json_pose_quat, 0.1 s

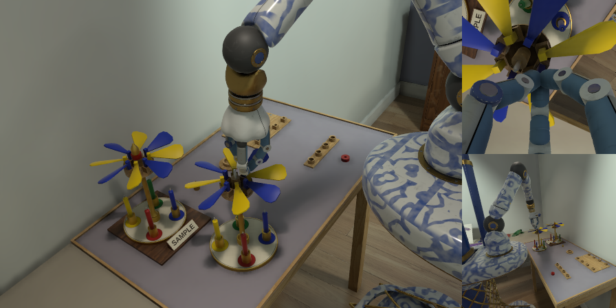R 346 328 241, 11 0 -99, -99 -7 -11, 0, tips 0 -5 147, 7 5 146, -6 5 147. Base. Camera -152 776 761, 62 -52 -59, -69 -71 -10
{"arm": {"position": [0.346, 0.328, 0.241], "rotation": [0.038, -0.732, 0.679, -0.040], "gripper": 0.000, "thumb": [0.000, -0.005, 0.147], "index": [0.007, 0.005, 0.146], "middle": [-0.006, 0.005, 0.147]}, "base": [0.000, 0.000, 0.000]}

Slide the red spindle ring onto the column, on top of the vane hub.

{"arm": {"position": [0.354, 0.291, 0.255], "thumb": [0.000, -0.004, 0.145], "index": [0.005, 0.003, 0.144], "middle": [-0.003, 0.002, 0.144]}}
